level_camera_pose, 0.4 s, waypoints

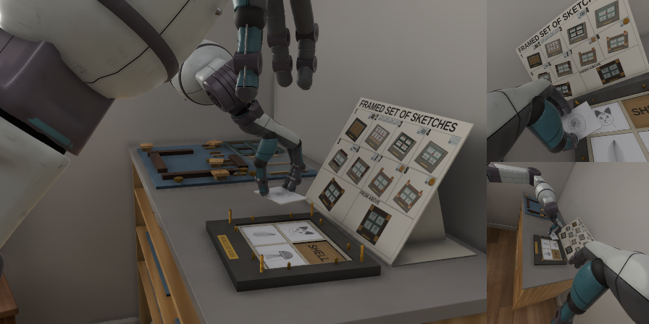R 31 47 566, 0 100 0, 38 0 93, 119, tips 21 -14 152, 30 130 154, 6 130 155. L 78 329 1121, -1 100 1, -84 -1 -54, 49, tips 21 -22 153, 30 -90 155, 6 -94 155. Base. Camera 427, 0 24 97, 100 0 0
R508512392500600500538500593119t500500500i500500500m500500500 L519582530499600501416499446049t500500500i500500500m500500500 B500500500

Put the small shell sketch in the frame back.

L534585494500600500404500472035t501493499i500504499m500502499
